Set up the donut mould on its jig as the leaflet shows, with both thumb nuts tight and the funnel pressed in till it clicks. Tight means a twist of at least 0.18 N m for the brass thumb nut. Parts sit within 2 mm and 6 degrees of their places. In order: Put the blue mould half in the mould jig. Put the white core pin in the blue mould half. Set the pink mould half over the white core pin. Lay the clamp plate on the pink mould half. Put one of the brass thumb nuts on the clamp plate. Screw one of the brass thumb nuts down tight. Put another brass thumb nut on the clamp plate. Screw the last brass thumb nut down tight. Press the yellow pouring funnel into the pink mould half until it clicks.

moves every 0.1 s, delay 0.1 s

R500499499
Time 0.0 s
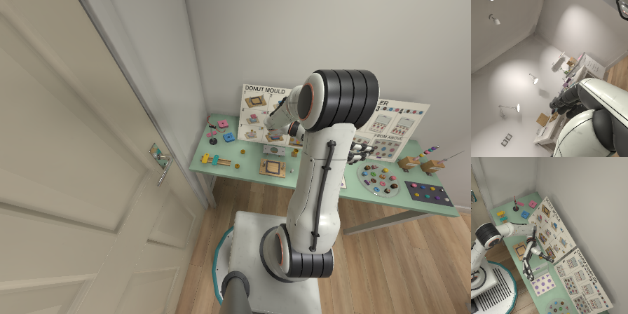C556 R609605350600492505504491401136t521485675i530648677m506649678r482650673l460647646e544541312

B497496500
B491486500
B482474500
B475463500
B471457500
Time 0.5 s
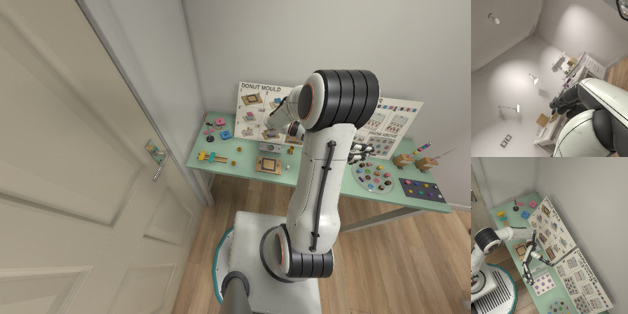C556 R609605349600492505504491401136t521484675i530648677m506649678r482650673l460647646e544541311

R501500499 B470455500
B472458500
B477466500
B485477500
B493490500
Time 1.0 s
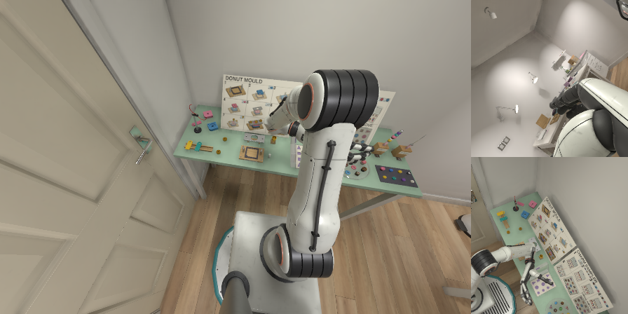C556 R609605350600492505504491401136t521484675i530648677m506649678r482650673l460647646e543541312

hold
hold
hold
hold
hold
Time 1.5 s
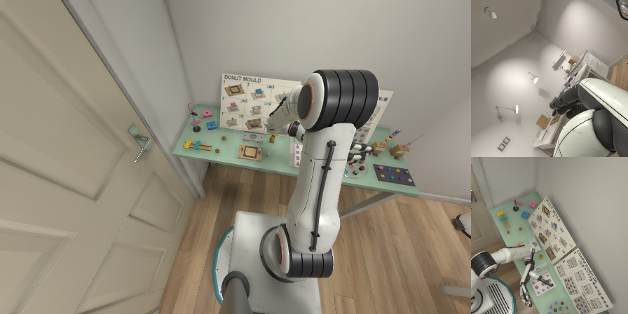C556 R609605350600492505504490401136t521484675i530648677m506649678r482650673l460647646e543541312

Rt521512503i501508497m500504500r500501500
Rt564550497i503525488m500520497r499510497l499502499
Rt582592473i506543473m500537490r497525490l495505497
Rt553618444i506541470m501549478r495544476l489515488
Rt497609436i505532470m501544473r495533479l486525477
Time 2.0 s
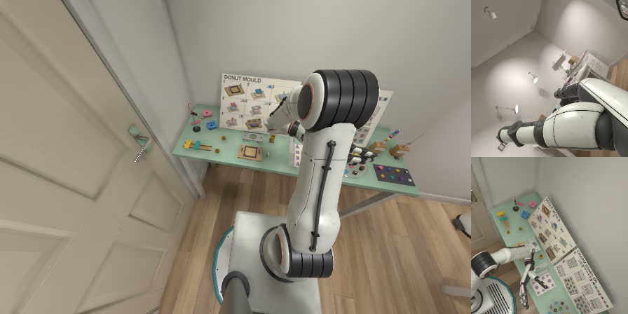C556 R609605350600492505504491401091t611578648i536690653m506690667r479680661l455652643e544541312

Rt472567459i502513485m500524483r496525479l489521480
Rt476526486m500510490r498512488l494510489
Rt490503502i501498502m500493505r499506494l498503496
Rt493491513i503485513m500435531r501476517l499495504
Rt485481521i504476519m501364507r506399528l507444522
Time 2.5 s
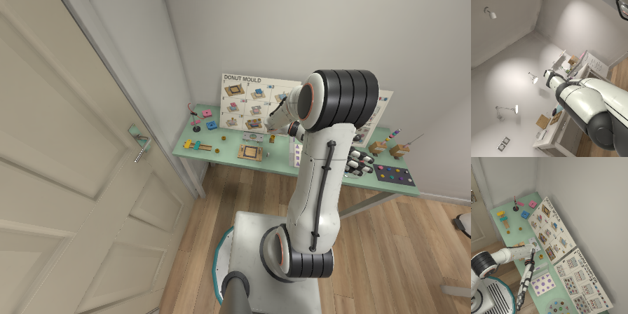C556 R609605350600492505504490401031t582640614i538693650m506693665r476697647l445666630e544541312

Rt473475520i503467521m501362438r510357477l519395495
Rt472480511m501422414r509390426l523400444
Rt479491502r504459422l506450434
Rt492495502i500494502l508494458
Rt498496502m500501495r500502489l504502487
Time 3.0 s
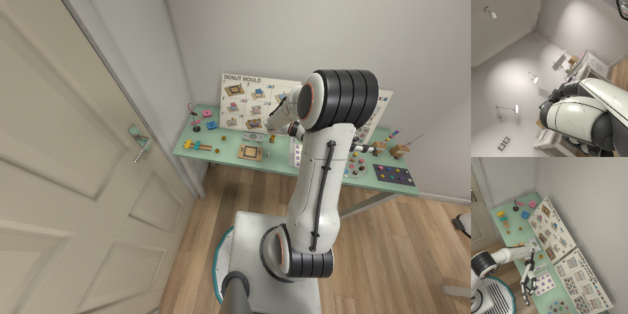C556 R609605350600492505504491401000t547615633i541659671m508556593r486553586l468552583e543541312

R500499499r500501497l501501494
R495500500498497501500t500497500
R488500502496494501500t499499499
R480500504493490502500
R475501506491487503500
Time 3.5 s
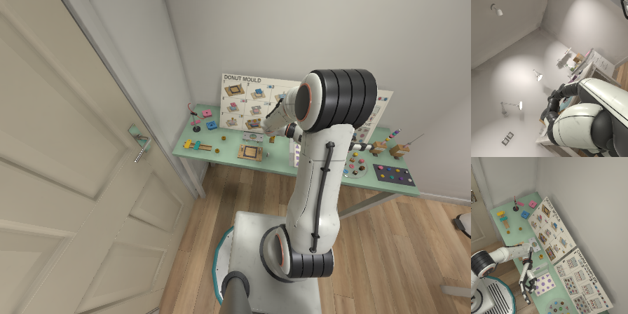C556 R604605352599494514513484402000t546611634i541656673m508557591r486554583l469553577e540539309

R472502506490486503500
R472501507490486503500
R472501507489486504500
R473501507489486504500
R474502507490486503500
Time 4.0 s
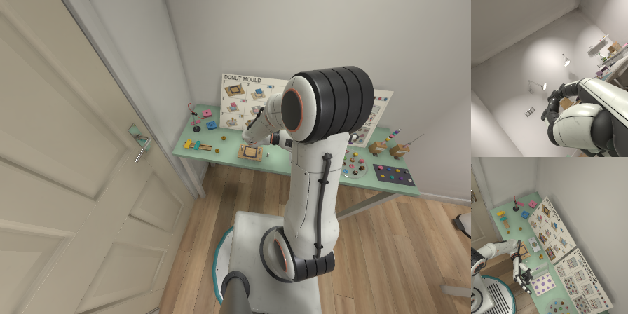C556 R588607357591506540540467414000t546611634i541656673m508557591r486554583l469553577e532535301

R474501508490485503500
R473501508489485503500
R473501507489486504500
R474501508490486504500
R474501508490485504500
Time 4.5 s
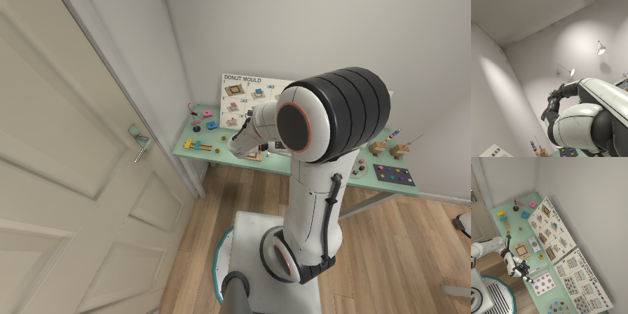C556 R572609364576522561563456436000t546611634i541656673m508557591r486554583l469553577e529530289

R475501508490485503500
R475500508489485503500
R475500509489486504500
R474500510489485504500
R475501510489485504500
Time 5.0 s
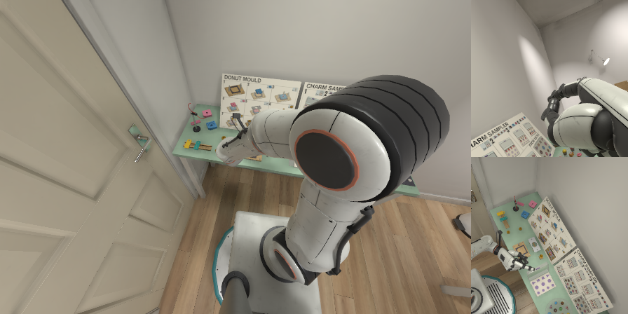C556 R556611370556540573580450466000t546611634i541656673m508557591r486554583l469553577e532526277

R475501509490485504500
R475500509490485504500
R475500510489485504500
R475500510489485504500
R475500511489485504500
